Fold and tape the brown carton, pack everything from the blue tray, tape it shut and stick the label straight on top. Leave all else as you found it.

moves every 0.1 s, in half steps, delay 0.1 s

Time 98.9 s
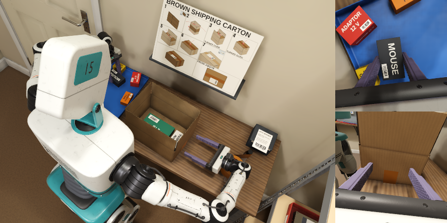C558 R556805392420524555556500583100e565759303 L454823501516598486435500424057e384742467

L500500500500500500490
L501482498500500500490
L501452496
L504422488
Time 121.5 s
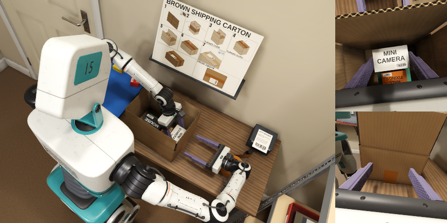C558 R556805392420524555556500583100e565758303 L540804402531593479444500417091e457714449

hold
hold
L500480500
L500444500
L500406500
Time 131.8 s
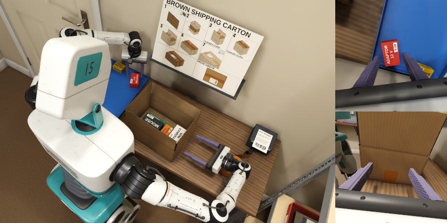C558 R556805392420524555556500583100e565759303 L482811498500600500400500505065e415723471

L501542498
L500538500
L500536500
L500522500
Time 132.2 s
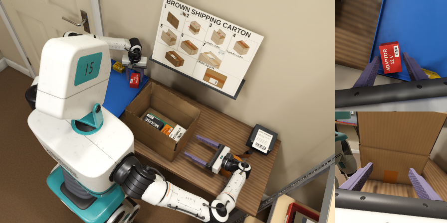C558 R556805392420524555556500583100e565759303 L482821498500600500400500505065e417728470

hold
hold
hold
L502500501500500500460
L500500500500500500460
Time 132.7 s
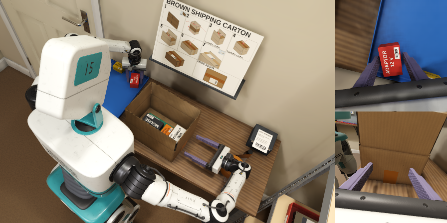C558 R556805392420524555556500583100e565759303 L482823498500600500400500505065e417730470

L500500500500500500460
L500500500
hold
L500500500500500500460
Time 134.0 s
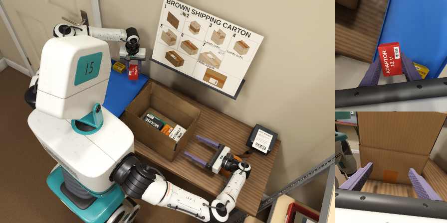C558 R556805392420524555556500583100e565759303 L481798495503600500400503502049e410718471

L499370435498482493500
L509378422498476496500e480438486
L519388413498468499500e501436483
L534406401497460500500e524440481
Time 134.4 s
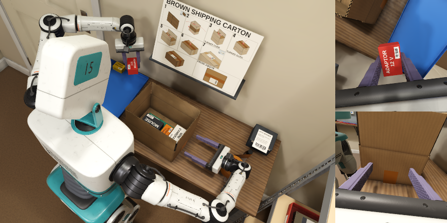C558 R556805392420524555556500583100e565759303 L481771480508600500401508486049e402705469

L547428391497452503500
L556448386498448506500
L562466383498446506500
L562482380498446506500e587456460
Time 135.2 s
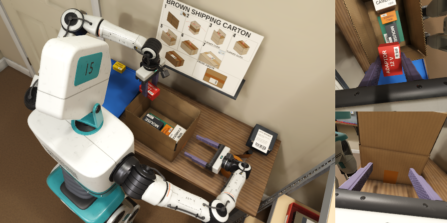C558 R556805392420524555556500583100e565759303 L504757430500600501438501422049e431685454

L514524473
hold
L499500502
hold
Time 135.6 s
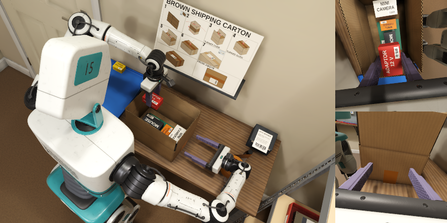C558 R556805392420524555556500583100e565759303 L507762424500600500445500417049e438686451

L500530500
L499584502
L502622501e523546513
L502632501e527552511
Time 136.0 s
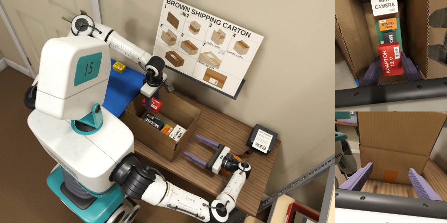C558 R556805392420524555556500583100e565759303 L507775424500600500445500417049e439689453

L500620500e526552509
L498602499
L500576500
L500548500
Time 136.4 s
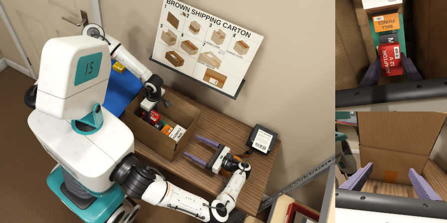C558 R556805392420524555556500583100e565759303 L507800424500600500444500417049e445701455

L500524500
L500508500
hold
hold
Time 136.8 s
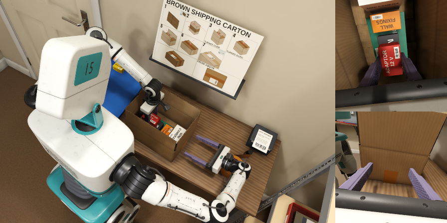C558 R556805392420524555556500583100e565759303 L507805424500600500445500417049e447704455

L500500500500500500511
hold
hold
L500498500
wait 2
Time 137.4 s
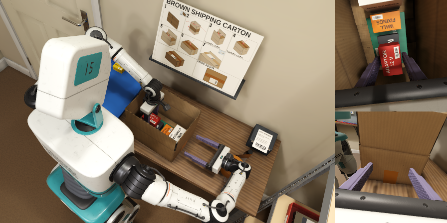C558 R556805392420524555556500583100e565759303 L507805424500600500445500417060e447704455

L500482500
L500448500
L500410500
L500382500
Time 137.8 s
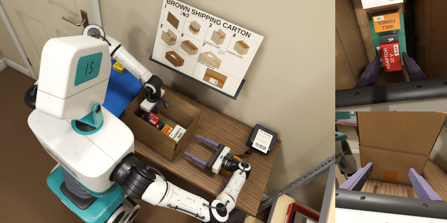C558 R556805392420524555556500583100e565759303 L507797424500600500445500417060e445702455

L498368499e472438487
L500366500e473438483
L489384520498484499500e458450494
L470418556498460493500e429464514
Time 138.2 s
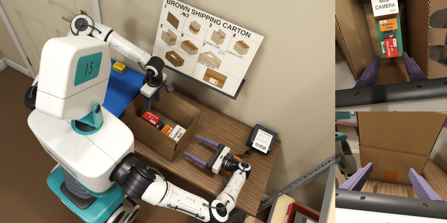C558 R556805392420524555556500583100e565759303 L507768424501600500446501416060e439689453

L458450587497442487500e406480527
L451476599497434485500e399492529
L449494601500432484500e400498525
L448504602501432486500e408504518
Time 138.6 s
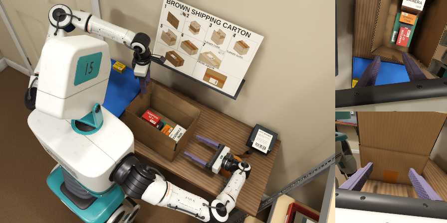C558 R556805392420524555556500583100e565759303 L497758444511599501488502401060e419684458

L448512605501432486500e416508512
L447522606504434485500
L446532608506438487500
L445544610507442488500
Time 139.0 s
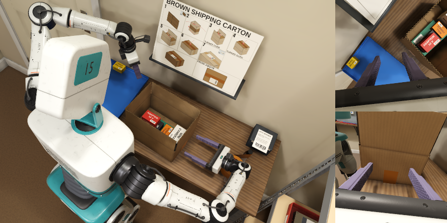C558 R556805392420524555556500583100e565759303 L486762467520597510539502408060e400686461

L443554611508448491500e447546514
L443562611508456491500e449562518
L442568613508462494500e455566517
L442574610508466494500
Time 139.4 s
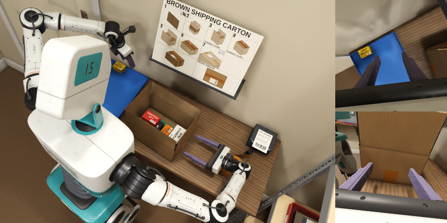C558 R556805392420524555556500583100e565759303 L474774492522595523570501429060e387696464

L444580607507472495500e473562511
L448584602507476495500
L454588589505480497500
L466586568503484497500
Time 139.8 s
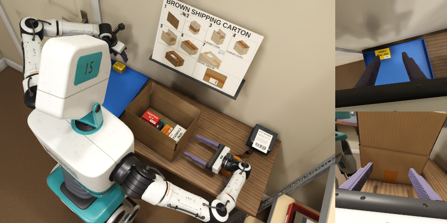C558 R556805392420524555556500583100e565759303 L462793515520593531584500445060e381709467

L479566542501490498500
L493530518
hold
hold
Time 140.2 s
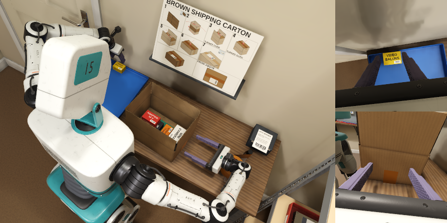C558 R556805392420524555556500583100e565759303 L458804523519593532587500451060e382715468

hold
hold
L500516500500500500520
L498530499e500524503
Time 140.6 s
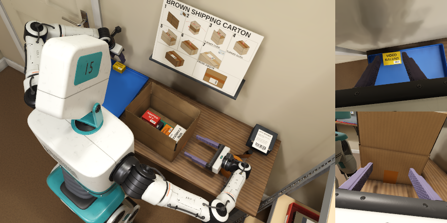C558 R556805392420524555556500583100e565759303 L458804522519593533587500451060e382715468

L497538497
L497536497
L498534499
L498534499
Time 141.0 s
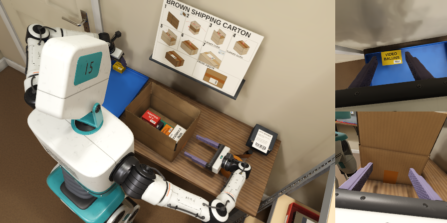C558 R556805392420524555556500583100e565759303 L457812522519593532587500451080e383719469

L498534499
L500532500
L500530500
L500528500
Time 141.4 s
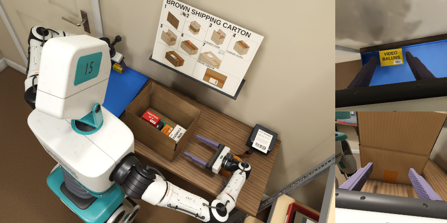C558 R556805392420524555556500583100e565759303 L457819522519593532587500451080e385723470

L500518500
hold
hold
hold
L500500500500500500460
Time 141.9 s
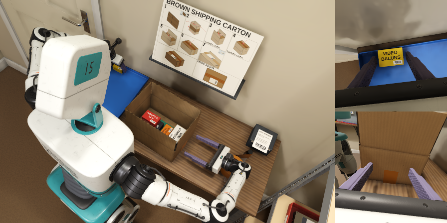C558 R556805392420524555556500583100e565759303 L457822522519593532587500451080e386724470

L500500500500500500460
L500500500500500500460
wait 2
L500500500500500500460
L500500500500500500490
L500500500500500500490
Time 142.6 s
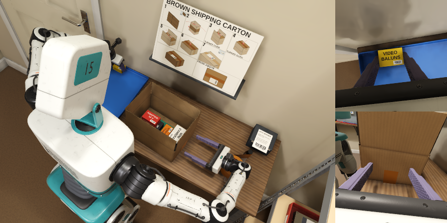C558 R556805392420524555556500583100e565759303 L457822522519593532587500451062e386724470

L500482500500500500490
L500450497503502500500
L503420487504502498500
L504402473505504497500e459458484
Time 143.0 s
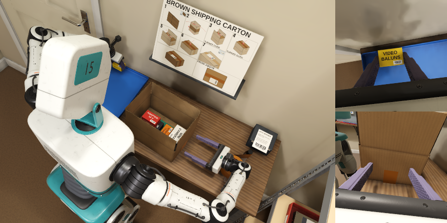C558 R556805392420524555556500583100e565759303 L457815521519592534587500450062e384722469

L514390457505508497500
L529382439505512497500
L543382424503518500500
L557388415499522502500
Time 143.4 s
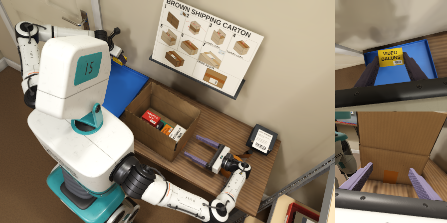C558 R556805392420524555556500583100e565759303 L462790510525590536583500444062e375714466

L567396405495528503500e528450500
L575406398495534506500e547446502
L579418394495542506500e554452503
L582430389495548503500e557458503
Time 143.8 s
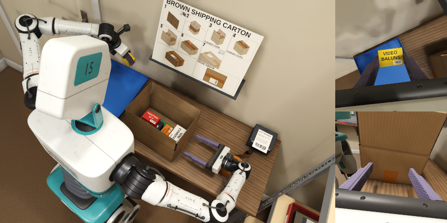C558 R556805392420524555556500583100e565759303 L476768489529591528568501426062e380704465

L582444386496554502500e560466502
L582458383497560500500e563474502
L583468382497564500500e568480501
L583476379497564500500e578486499
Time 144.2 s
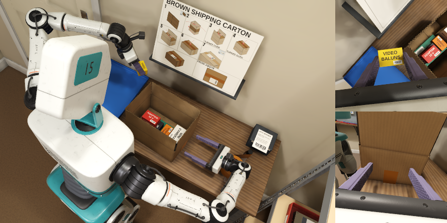C558 R556805392420524555556500583100e565759303 L494757464536592513531501405062e393696466

L583484379497562500500e588492497
L583490379498562499500e593496493
L583496379498560499500e601502487
L583502379498560499500e607508479
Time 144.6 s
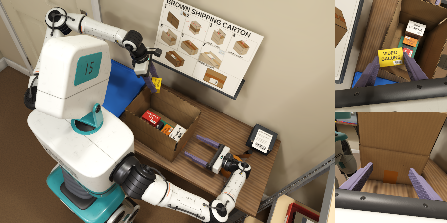C558 R556805392420524555556500583100e565759303 L512754437537593494484500401062e413693464

L576520387498554499500
L565544404498546499500
L546546434500532497500
L520524472500514497500
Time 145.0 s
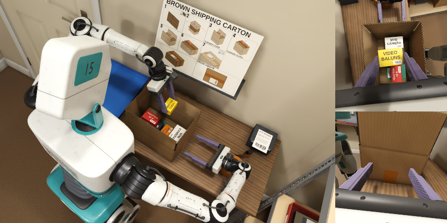C558 R556805392420524555556500583100e565759303 L527760413531593480447500415062e436697459

hold
hold
hold
hold
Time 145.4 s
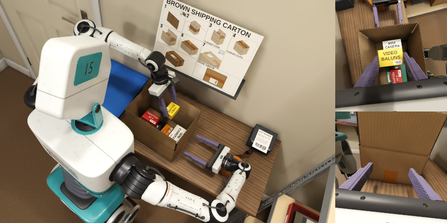C558 R556805392420524555556500583100e565759303 L528761412531593479445500417062e439700458

L500548500
L500594500
L500612500
L502608501
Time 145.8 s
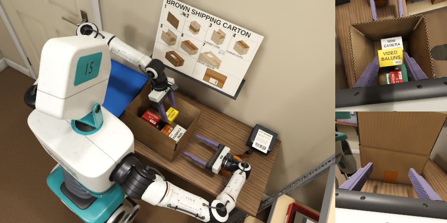C558 R556805392420524555556500583100e565759303 L528775412531593479445500417062e440704459

L500606500e513544503
L500602500
L500584500
L497564500
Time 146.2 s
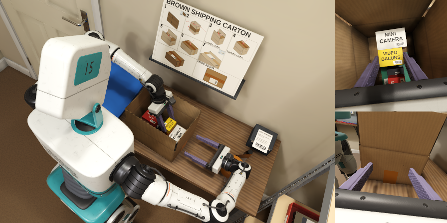C558 R556805392420524555556500583100e565759303 L528798412531593479445500417062e443715460

L499540502
L500522500
L500508500
L500502500
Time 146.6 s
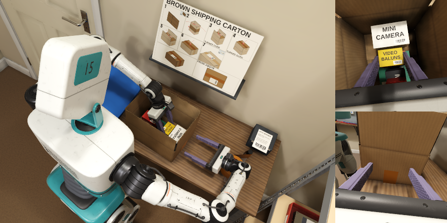C558 R556805392420524555556500583100e565759303 L528806412531593479445500417062e444720460

hold
hold
R500500500500500500460 L500500500500500500512
R500500500500500500460
R500500500500500500460
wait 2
R500500500500500500461
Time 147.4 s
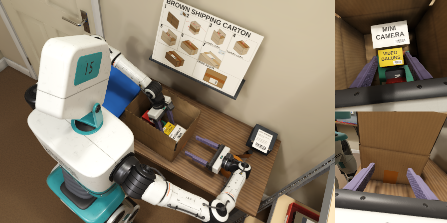C558 R556805392420524555556500583079e565759303 L528806412531593479445500417074e444721460

hold
hold
hold
hold
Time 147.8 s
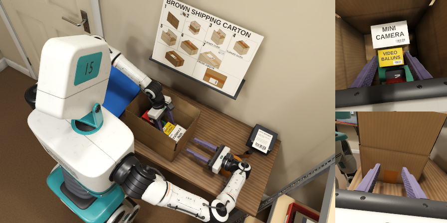C558 R556805392420524555556500583054e565759303 L528806412531593479445500417074e444721460

hold
hold
L499480502
L500442500
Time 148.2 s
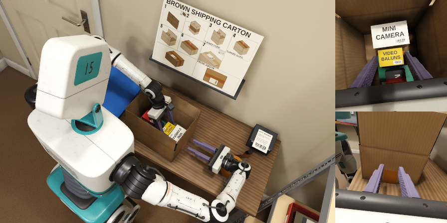C558 R556805392420524555556500583040e565759303 L528805412531593479445500417074e444721460

L500402500
L500374500
L500360500
L500356500e487428487
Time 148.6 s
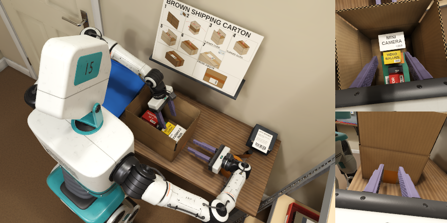C558 R556805392420524555556500583040e565759303 L528782412532593480445501417074e441711460

R504490508 L475378505494502492500
R512474520 L429416514481506476500
R516462534 L397452525472508464500
R518456541 L385480528470506460500
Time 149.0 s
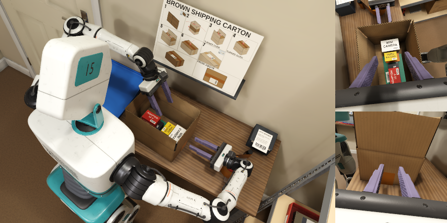C558 R558801395420524555556500583040e566758304 L518759414542586471443500418074e427702464

R523454539498498499500 L386496523471504463500
R525454539 L387510522472504464500
R524452540 L386522523472504464500
R521454540 L394536519474500469500
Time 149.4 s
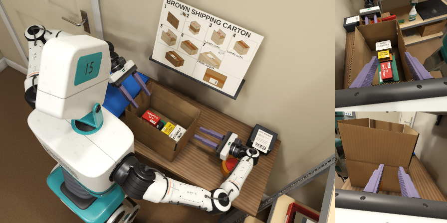C558 R563791404419525554556501583040e568756312 L493758420563562453440500420074e383720469

R521458538 L408550515477498471500
R522460536501500498500 L423562509480496474500
R521460535500500497500 L448580497486494479500
R517464529 L473582489493492487500
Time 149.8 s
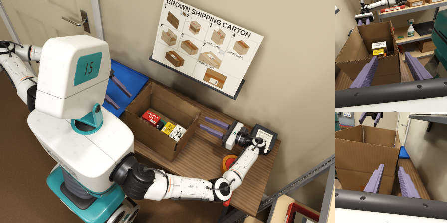C558 R568781412419526553555500583040e570753322 L474769423575539447443500418074e352729452

R512482517 L491550492
L497516497
L500502497500500500500
hold
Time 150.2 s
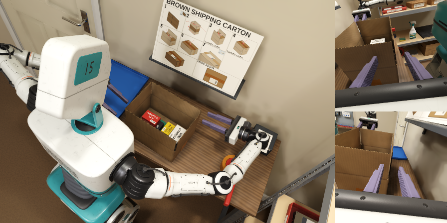C558 R570778415420526553555500583040e570751327 L472778422578535448445500417074e349730450

hold
hold
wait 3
R479496514 L520494488500500500516
R457492527498500499500 L541490474502500501500
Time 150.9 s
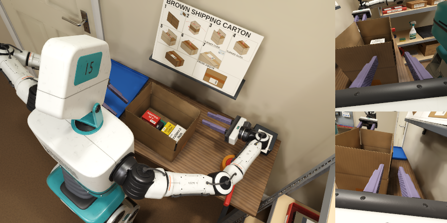C558 R570778415420526554555500583040e570751327 L472778422578534448445500416074e349730449

R451498532497500495500 L552498468505502507500e545516539
R452508531493500489500 L552508468507500511500e557510544
R455516530492500488500 L545516470508500512500e560498544
R459520526493500489500 L540522473508500512500e564492542
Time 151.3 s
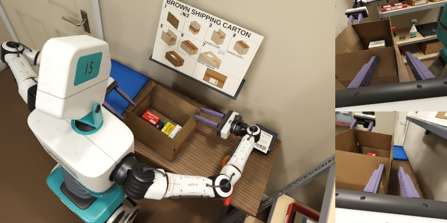C558 R560778421421531553555500583040e570751325 L483778415577539449445500417090e358733457

R463528524493500489500 L535528477507500511500
R467532522493500489500 L529530480505502509500
R472536519495500491500 L524534483505502509500
R476536514494500492500 L523538485505502509500
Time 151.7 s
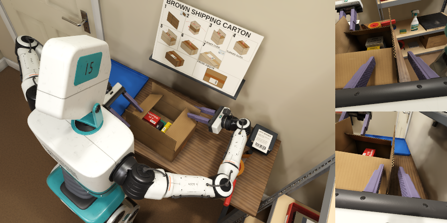C558 R553783426424541551556500583040e570751325 L490783411573548452445501416090e371731464

R482538509494500492500 L517538488504502511500
R488536508495500493500 L509534492504500511500
R495530503495500493500 L504530495504500508500
R500524500497500495500 L501524498
